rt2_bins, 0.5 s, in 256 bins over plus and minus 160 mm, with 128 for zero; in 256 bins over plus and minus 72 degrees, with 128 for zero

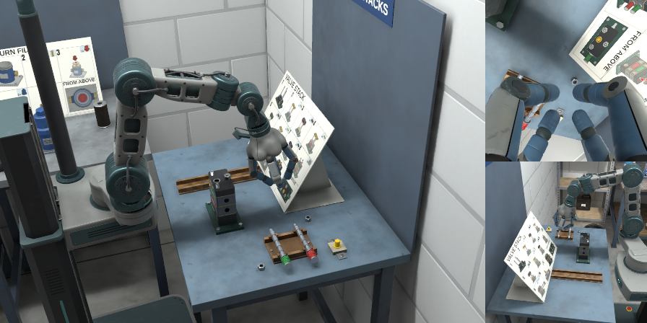R 491 -223 159, 27 -7 -96, 93 -24 27, 30, tips 0 -25 158, 25 0 157, 0 24 157, -25 0 157. Base. Camera 3 -1466 1080, 25 80 -54, 94 -33 -5

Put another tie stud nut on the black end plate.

0 162 106 102 107 129 184 208 128 128 128 128 128 128 128 128 128 128 128 128 128 128 128
